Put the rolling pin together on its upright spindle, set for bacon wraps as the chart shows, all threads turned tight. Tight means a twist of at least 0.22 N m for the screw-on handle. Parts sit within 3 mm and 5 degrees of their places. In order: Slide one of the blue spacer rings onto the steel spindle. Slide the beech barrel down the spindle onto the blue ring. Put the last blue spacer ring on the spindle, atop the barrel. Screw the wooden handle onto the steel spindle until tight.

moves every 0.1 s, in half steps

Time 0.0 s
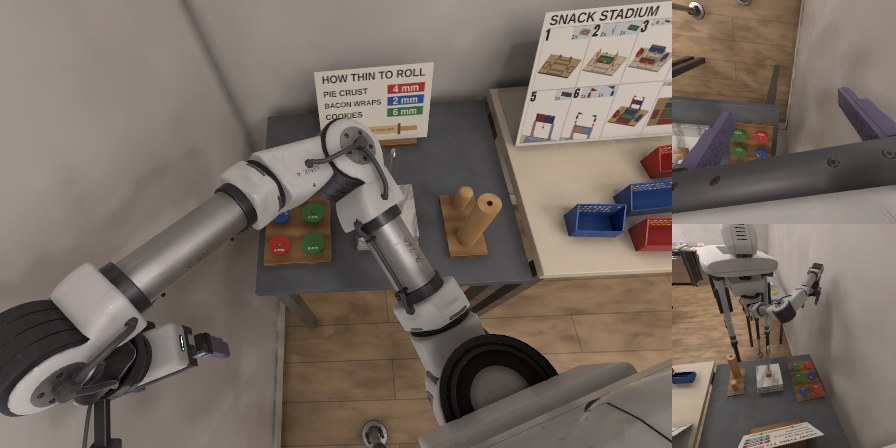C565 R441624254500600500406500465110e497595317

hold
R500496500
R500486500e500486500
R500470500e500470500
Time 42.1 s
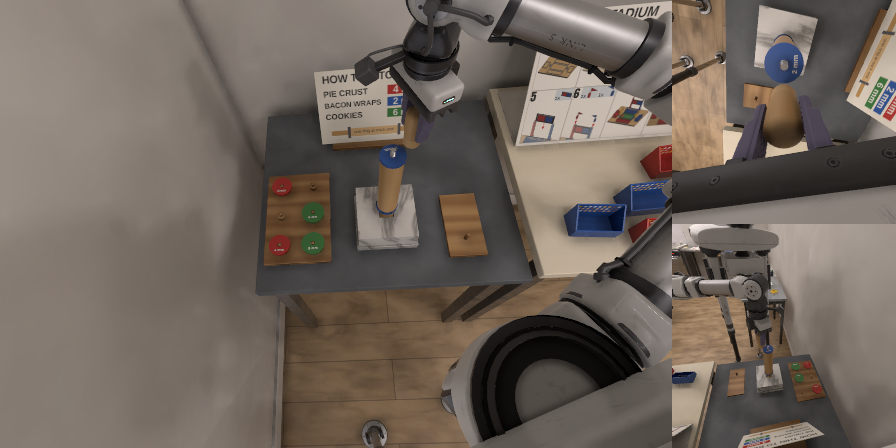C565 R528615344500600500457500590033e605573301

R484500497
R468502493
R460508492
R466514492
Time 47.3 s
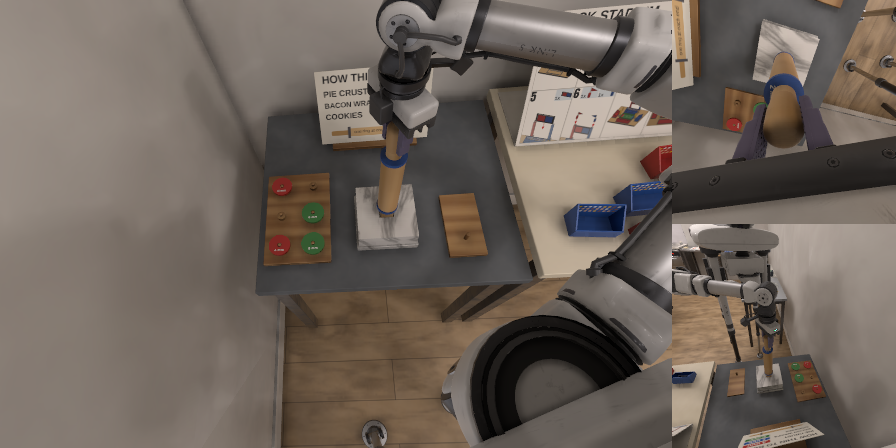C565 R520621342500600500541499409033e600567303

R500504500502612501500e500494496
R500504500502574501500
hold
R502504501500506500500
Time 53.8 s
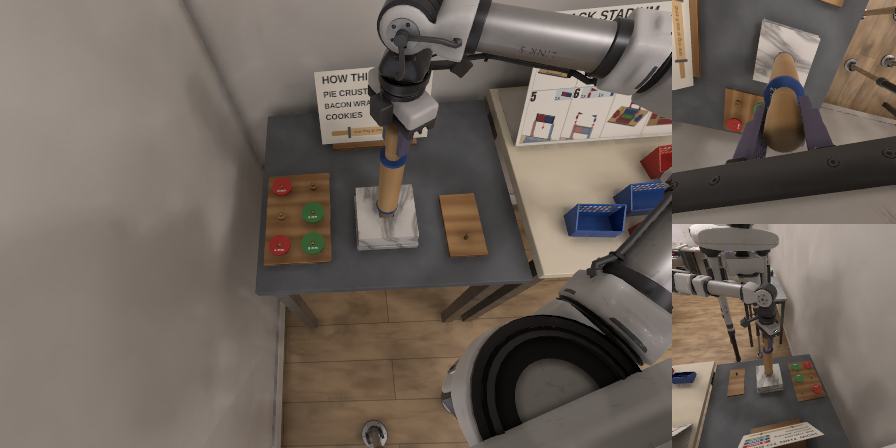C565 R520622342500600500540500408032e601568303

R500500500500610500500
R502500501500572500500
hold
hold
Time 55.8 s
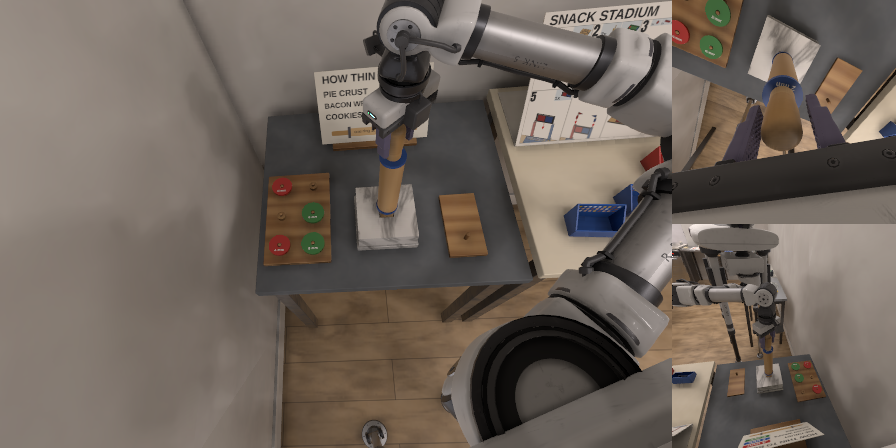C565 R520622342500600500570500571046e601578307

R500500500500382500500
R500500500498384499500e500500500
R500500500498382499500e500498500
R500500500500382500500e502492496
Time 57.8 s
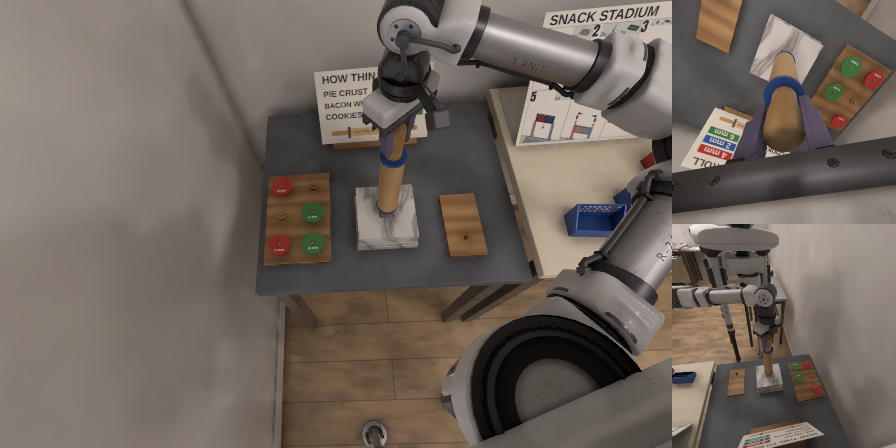C565 R520622342500600500418500443032e601580308

R500500500500618500500
R502500501500618500500
R502500501500618500500
R501500503502618501500
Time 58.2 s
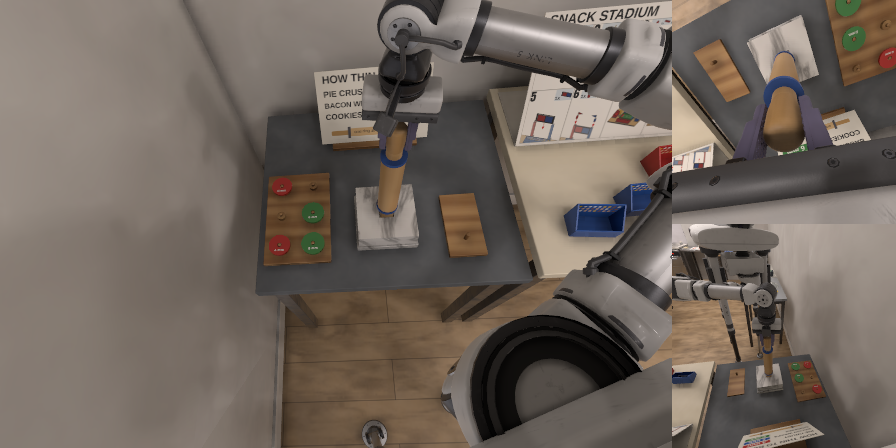C565 R520622342500600499403500524032e601573305

R499500502502616501500
R499500502502616501500e499484493
R500500500500618500500e499494497
R500500500502618501500e502506501
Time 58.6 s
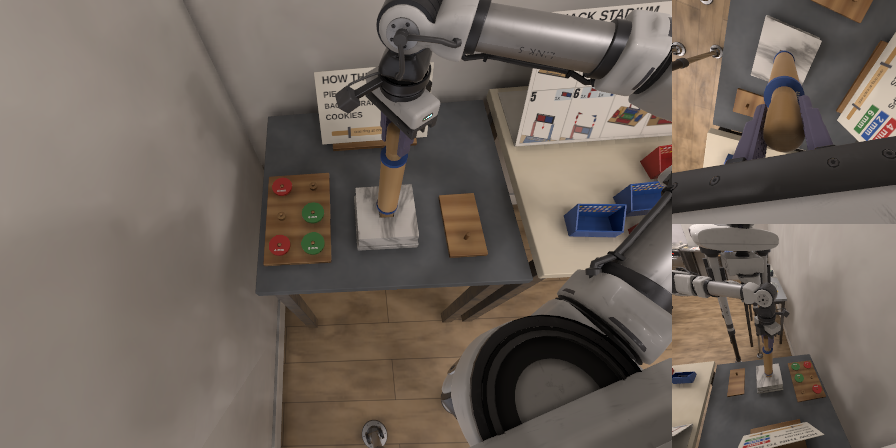C565 R520622342500600499452501588032e601568303

R500500500502618501500
R499500502503618499500e500500500
R501500503503618499500e498496499
R501500503503616499500e501508503
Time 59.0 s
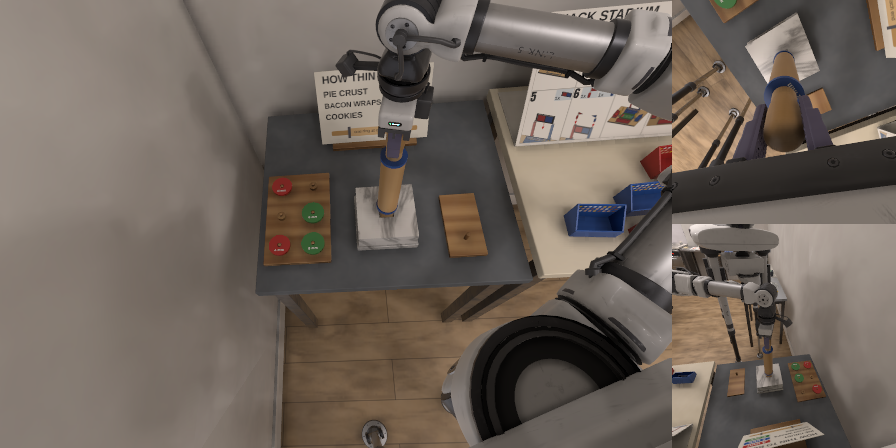C565 R520622342500600499533501595032e600568303

R502500501503618499500e502494496
R500500500503618499500e502504501
R501500503503618499500e499494497
R501500503503618499500e499504502
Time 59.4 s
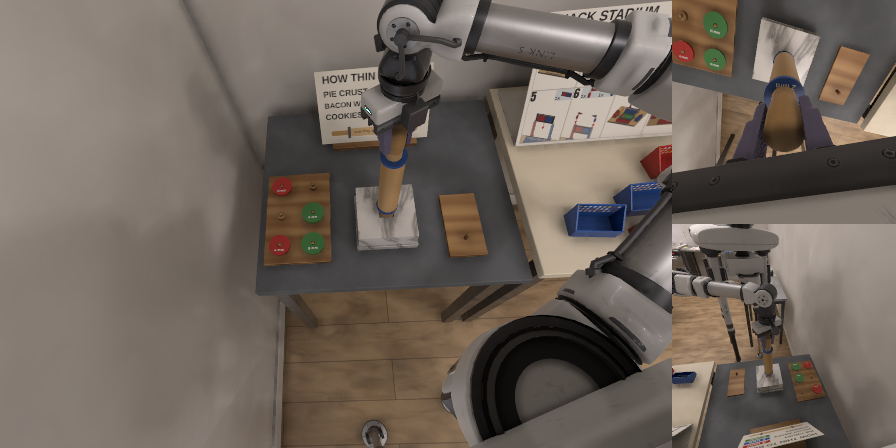C565 R520622342499600499592501539032e601568303

R502500501503618499500e499494497
R500500500503616499500e498494499
R500500500501618498500e496490498
R500500500501618498500e496500503
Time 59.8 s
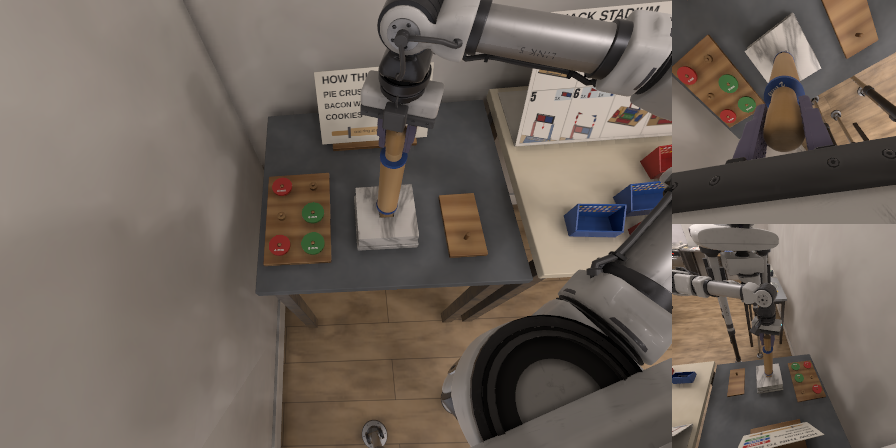C565 R520622342499600499591500458032e601568303

R502500501501618498500e498496499
R502500501501616498500e499502502
R502500501501618498500e497498501
R500500500501618498500
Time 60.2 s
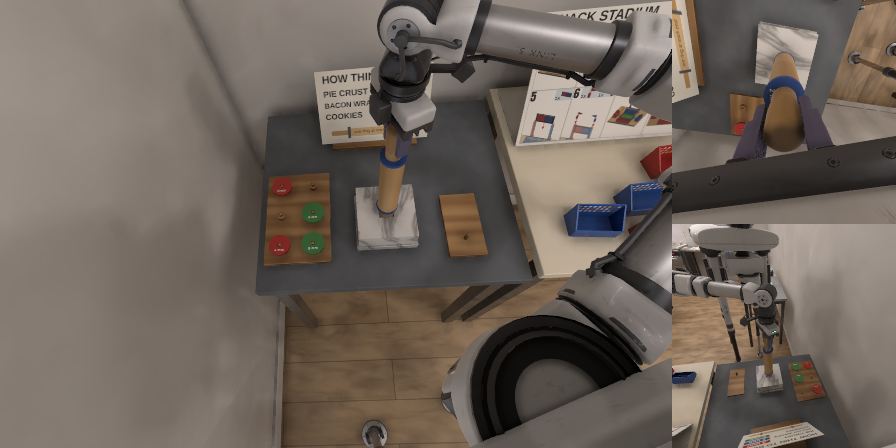C565 R520622342500600500530500405032e601568303

R500500500500610500500
R500500500500572500500
hold
hold
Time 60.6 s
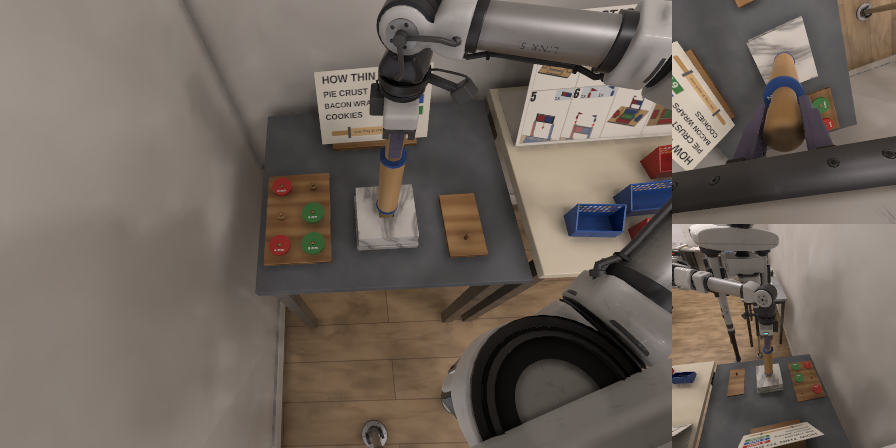C565 R520623342500600499489499401032e600563301

hold
R500500500503502499514
R500500500503496499500
R501500503500458500500e504524511
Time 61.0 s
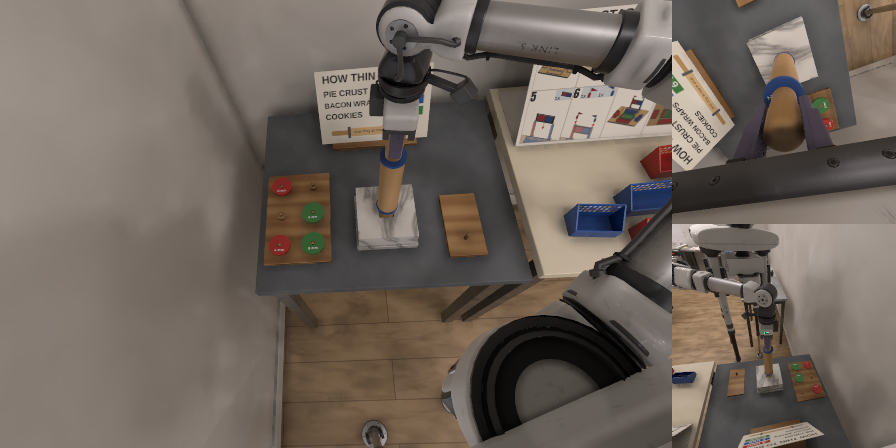C565 R520623342500600500492500400032e600563301

R501500503500414500500
R500500500500388500500
R499500497501382498500
R498500499501382498500
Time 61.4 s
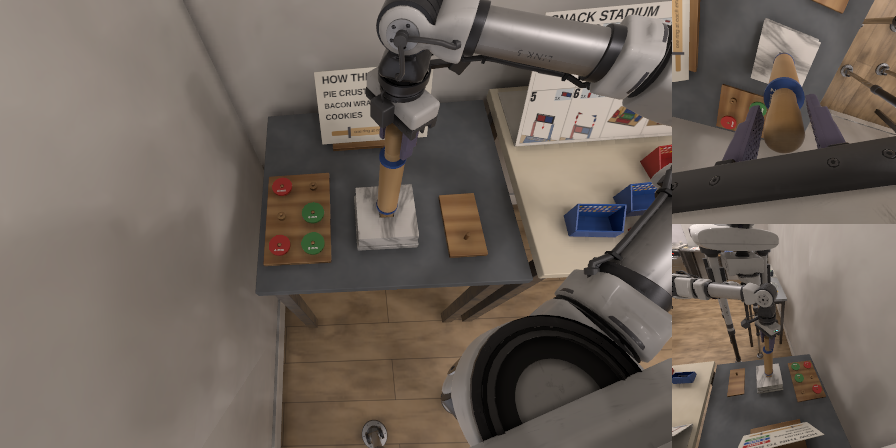C565 R520622342500600500564499423046e601571304

R500500500500384500500e503546517
R500500500500384500500
R500502500500384500500e501522507
R500502500500382500500e500502500
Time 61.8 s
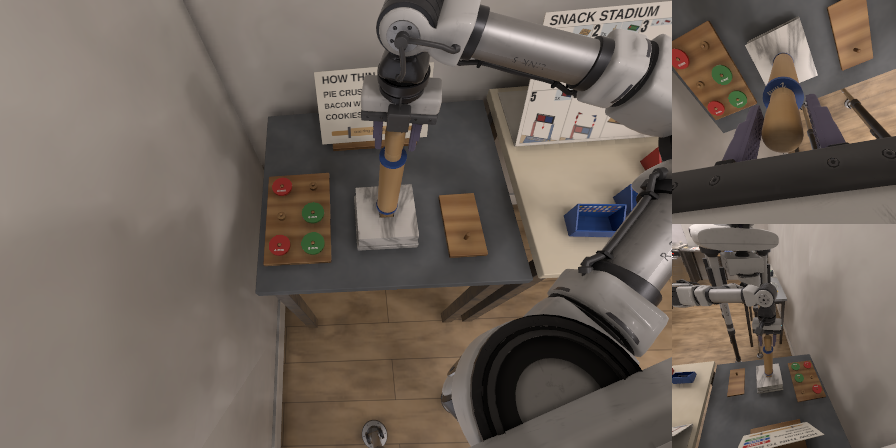C565 R520623342500600500600500495046e601578307

R500500500500382500500e500502500
R500500500500384500500e501496498
R500500500500384500500
R500500500500382500500e500500500
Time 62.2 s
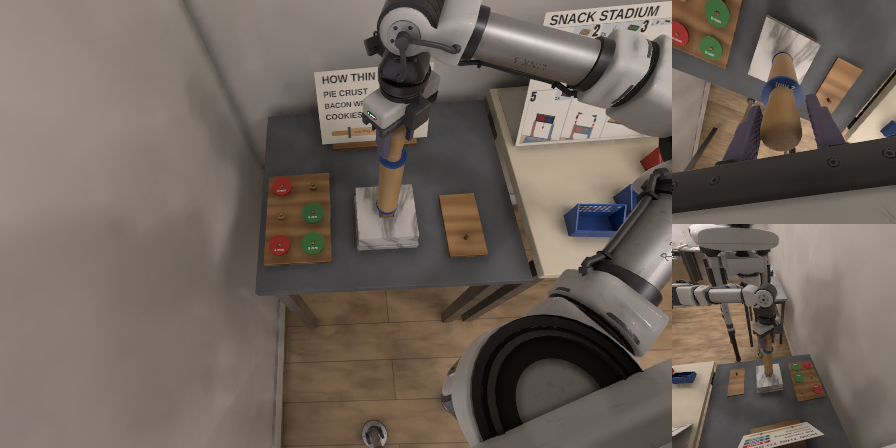C565 R520623342500600500571500571046e601579307

R500500500500382500500e500502500
R500500500500384500500e500502500
R500500500500384500500e499494497
R500500500500384500500
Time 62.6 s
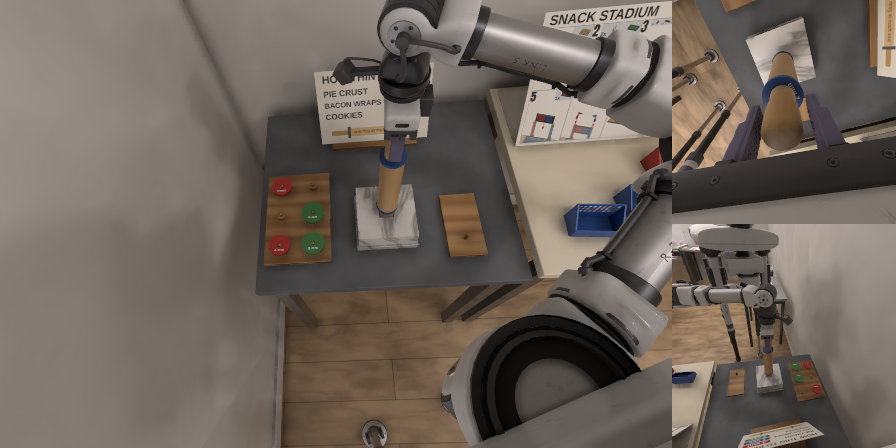C565 R520623343500600500496500600046e601579307

R500500500500382500500e499492497
R500500500500382500500
R500498500501384498500e498504504
R500500500500384500500e501496498
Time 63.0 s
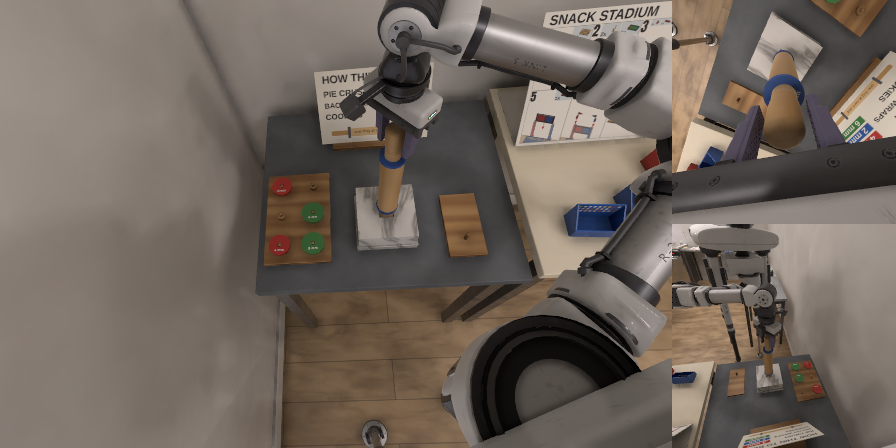C565 R520622342500600500423500564046e601580307

R500500500500382500500
R500500500500382500500e499492497
R500500500500384500500e497498501
R500500500501384498500e499502502
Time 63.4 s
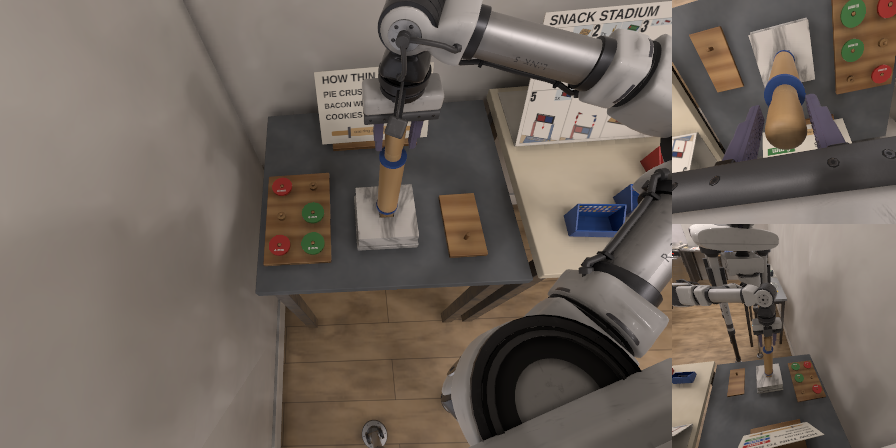C565 R520622342499600500401499487046e601578307

R500502500500382500500e500500500
R500500500500382500500
R500500500500390500476
R500500500501428498500
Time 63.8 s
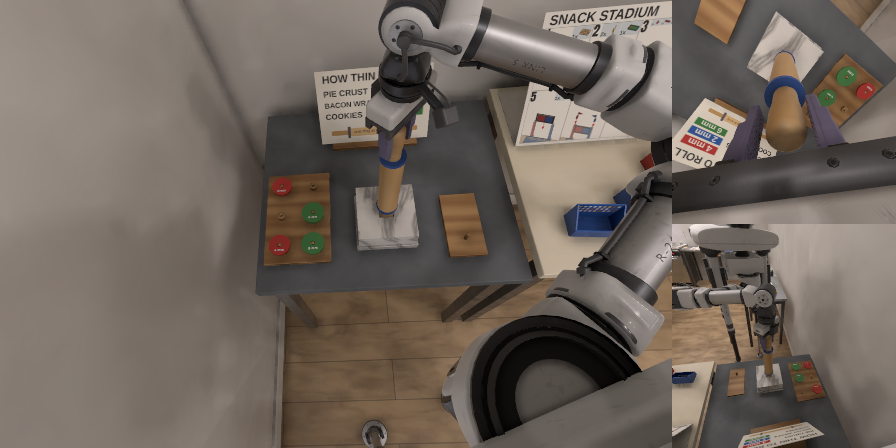C565 R520623342499600500440499420046e601581308

R500500500501476498500
R500500500500538500500
R500500500500586500500e503468488
R500500500500612500500
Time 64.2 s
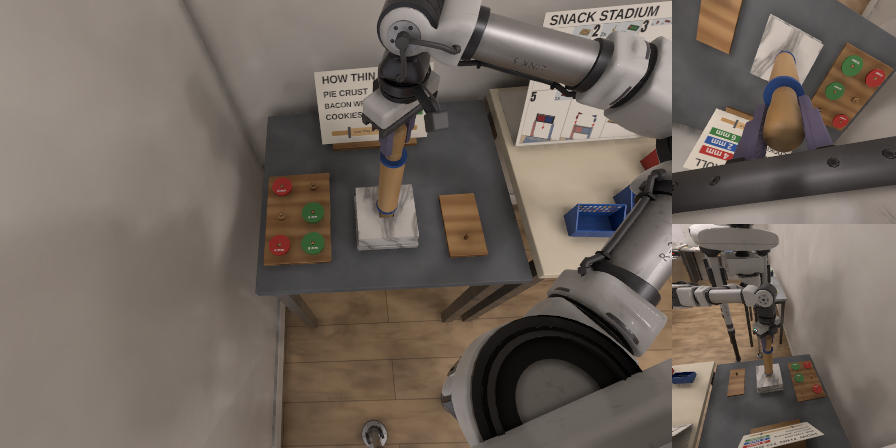C565 R520623342500600500417500445032e601579307

R500500500500618500500
R502500501500618500500
R502500501502618501500
R502500501502618501500e496454480
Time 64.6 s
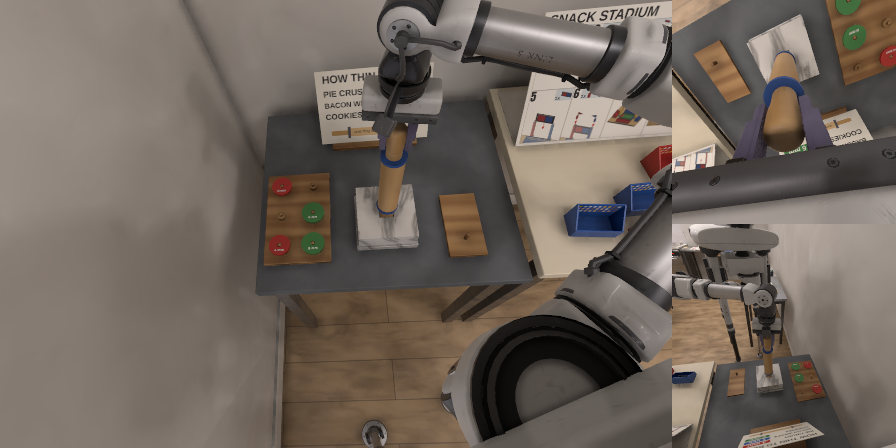C565 R520623342500600500403500525032e601571304

R499500502502616501500e498478490
R499500502502616501500e498488495
R499500502502616501500e501506503
R499500502502618501500e501498498
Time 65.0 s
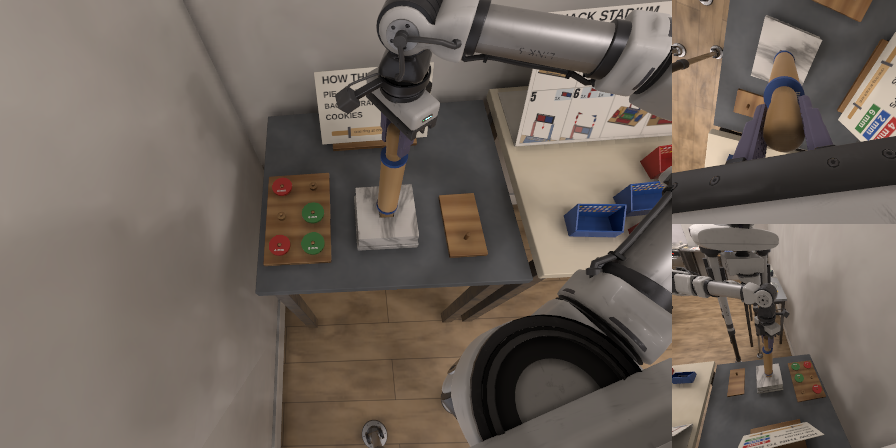C565 R520623342500600499453501588032e601568303

R499500502502618501500e501508503
R499500502502618501500e502496496
R499500502503616499500e501498498
R502500501503616499500e502496496
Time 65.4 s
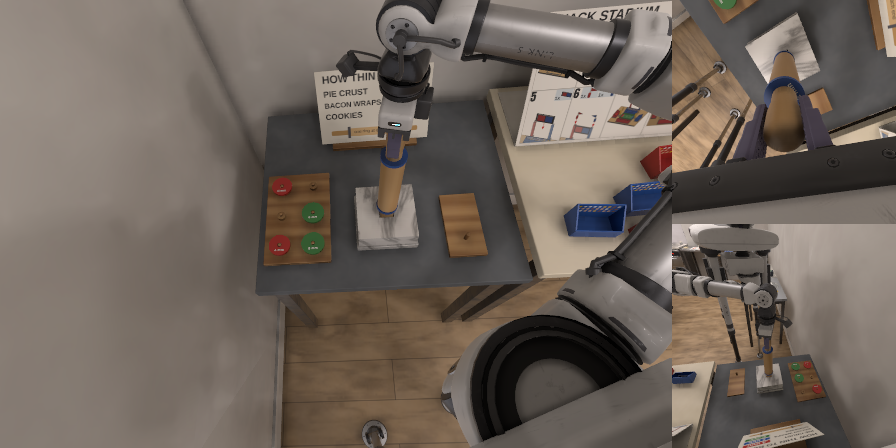C565 R520623342500600499533501594032e600568303

R502500501503618499500e503504499
R502500501503618499500e501498498
R499500502503618499500e500500500
R501500503504616497500e498494499
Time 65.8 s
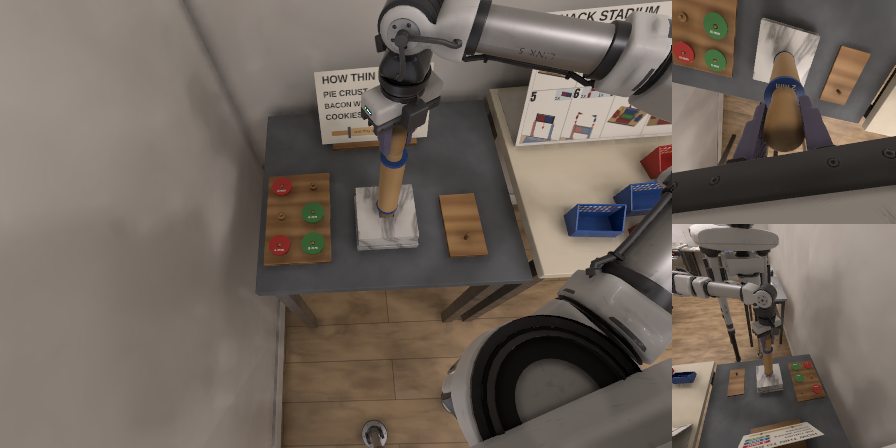C565 R520623342499600499592501539032e601569303

R502500501504616497500e499502502
R502500501501618498500e500498500
R502500501501618498500e497488496
R500500500501618498500e498494499
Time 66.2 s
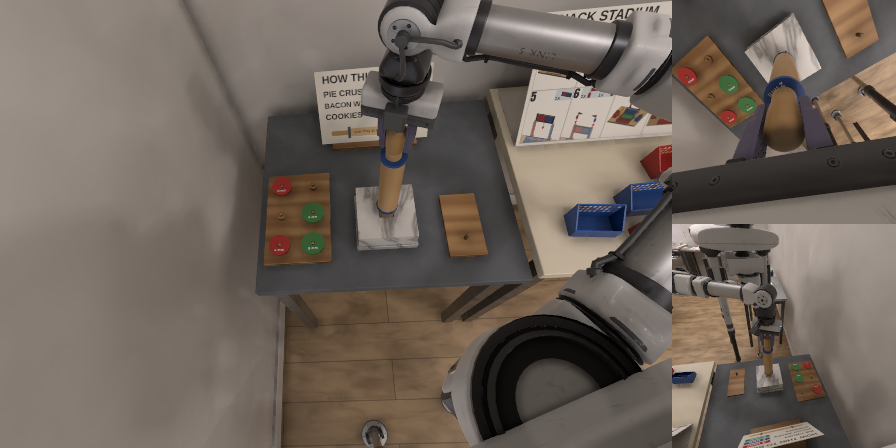C565 R520623342499600500591500458032e601568303

R500500500501616498500e498496499
R500500500501616498500e498502504
R502500501501618498500
R502500501500620500500e495468487
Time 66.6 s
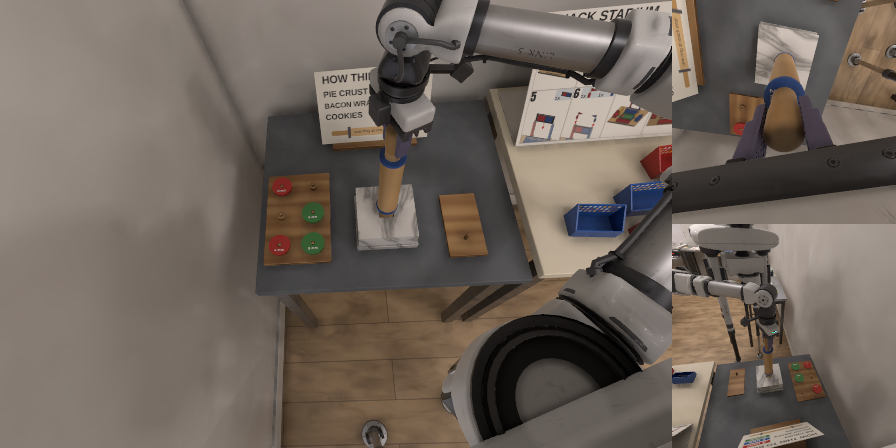C565 R520623342500600500532500405033e600567303

R502500501500614500500
R500500500500576500500
R497500501500532500500
hold
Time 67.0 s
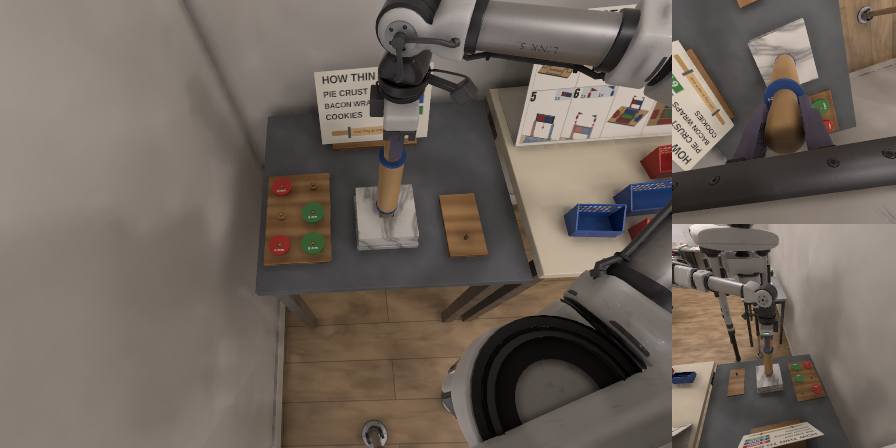C565 R520623342500600500490500400032e599561300

R499500502
R499500502500504500518
hold
hold
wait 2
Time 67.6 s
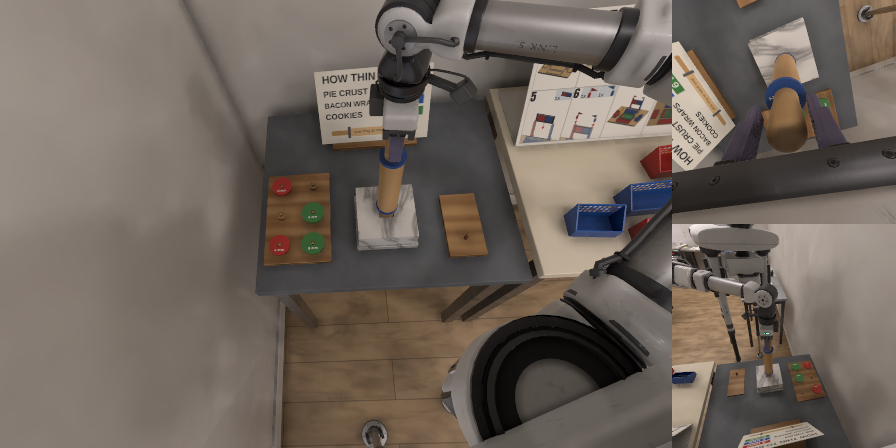C565 R520623343501600500489500401050e599561301

hold
R500496500500500500515e504508502
R498478499e506516505
R499456497499498502525e504516506
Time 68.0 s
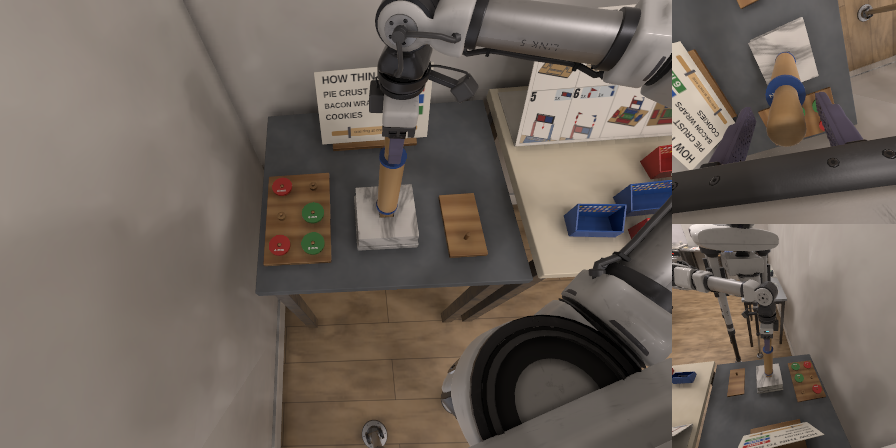C565 R520620342500600500489500401072e599563301

R501428494500494500500e501498498
R506410487500486500525e499480488
R511412468500478500500e507476477
R518430453500474500506e517484470
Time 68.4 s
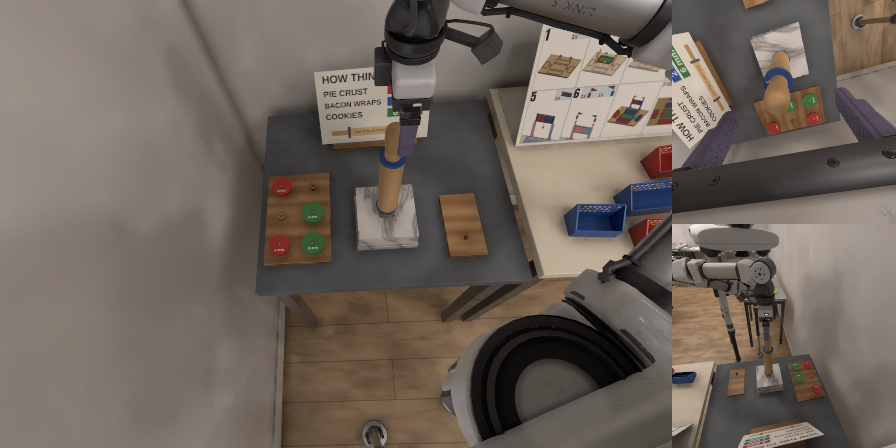C565 R522603338500600500500500400109e600560299

R518460453500478500500e518496476
R514482467500486500500
R507496481498492499500
hold
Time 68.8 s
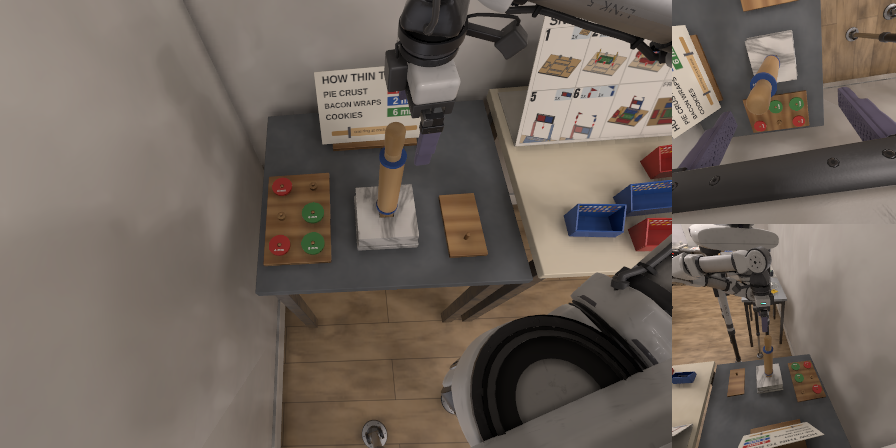C565 R524599332500600500510500400109e603560295

hold
hold
hold
hold
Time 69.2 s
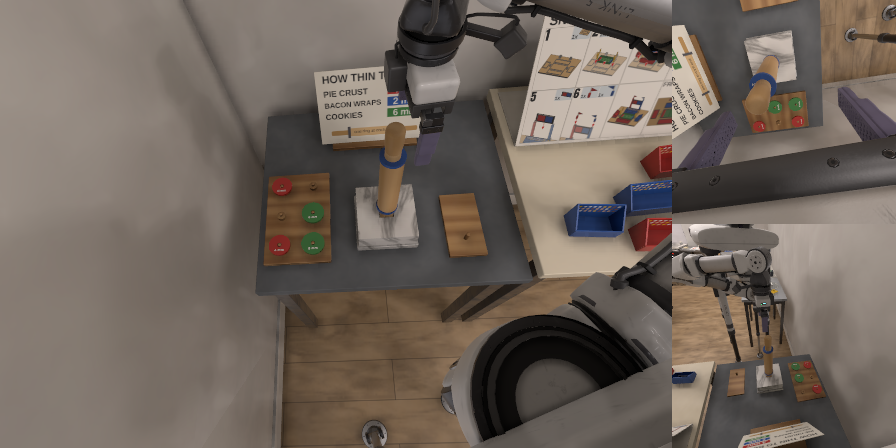C565 R524599332500600500510500400109e603560295

hold
hold
hold
hold
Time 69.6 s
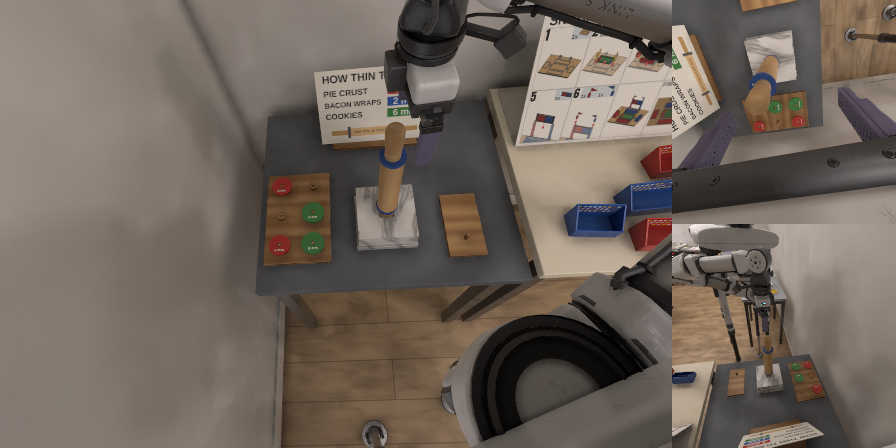C565 R524599332500600500510500400109e603560295

done
